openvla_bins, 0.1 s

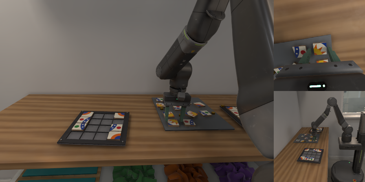R 170 126 688, -3 94 34, -100 -3 0, 57. Base. Camera 387, 3 -94 -34

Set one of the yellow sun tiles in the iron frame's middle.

127 132 130 128 128 128 132 128 128 128
